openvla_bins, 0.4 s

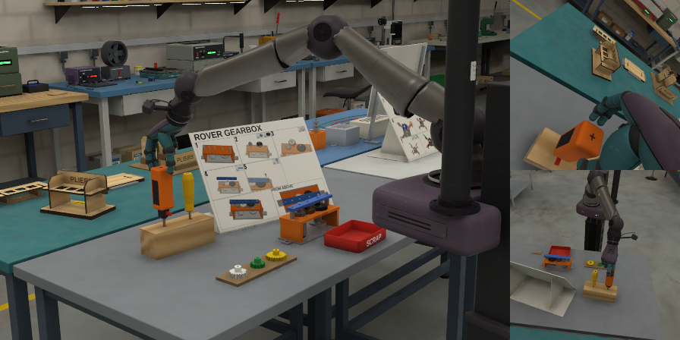R -236 -8 1795, 1 98 22, -66 -16 73, 55, tips 14 11 124, 24 81 126, 7 81 125, -10 41 58, -22 40 52. Base. Camera 1523, -2 -97 -24

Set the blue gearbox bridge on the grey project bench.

182 119 147 128 124 127 153 128 131 128 128 126 128 128 126 128 128 128 132 127 128 129 128 128 128
